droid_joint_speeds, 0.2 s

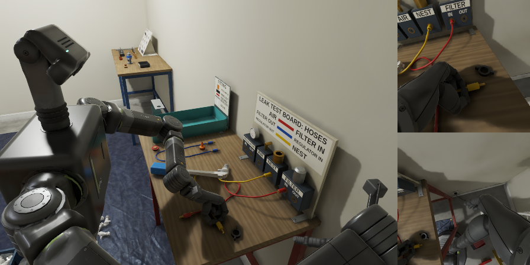R joints 90 50 -73 66 96 -87 56, 571 -306 1053, -30 62 -72, 74 -32 -59, 96, tips 15 -12 123, 21 106 124, 4 106 125, -13 107 122, -28 104 102. L joints 63 24 -93 116 15 -82 124, 425 -27 848, 13 -43 -89, -95 -31 0, 0, tips 19 -38 106, 19 -50 107, 7 -44 64, -9 -41 57, -21 -40 52. Torso joints 304. Base. Camera 258 -570 1549, 15 85 -51, 98 -18 0

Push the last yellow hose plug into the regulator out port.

[0.00, 0.00, 0.00, 0.00, 0.00, 0.00, 0.00, 0.00, 0.000, 0.000, 0.000, 0.000, 0.000, 0.000, 0.000, 0.000, 0.000, 0.000, 0.000, 0.000, 0.000, 0.000, 0.000, 0.08, 0.01, 0.10, 0.11, 0.13, -0.12, -0.06, 1.00, 0.000, 0.000, 0.000, 0.000, 0.000, 0.000, 0.000, -0.005, -0.006, -0.002, -0.004, -0.005, 0.000, 0.000, 0.000, 0.000, 0.000, 0.000, 0.00]
